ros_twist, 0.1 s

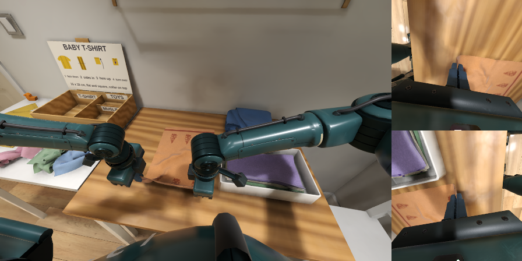R 345 25 854, 15 -1 -99, -99 -1 -15, 2. L 339 243 855, 16 0 -99, 99 1 16, 2. Base. Head 10 42. Camera 111 14 1297, 73 13 -67, 17 -99 0

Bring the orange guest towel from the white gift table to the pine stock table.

right_twist: {linear: {x: -0.097, y: -0.005, z: -0.107}, angular: {x: 0.01, y: 0.13, z: -0.02}}
right_gripper: {position: 0.000}
left_twist: {linear: {x: -0.098, y: -0.003, z: -0.107}, angular: {x: -0.04, y: 0.17, z: 0.00}}
left_gripper: {position: 0.000}
cmd_vel: {linear: {x: 0.000, y: 0.000}, angular: {z: 0.00}}
head: {pan: 0.00, tilt: 0.00}
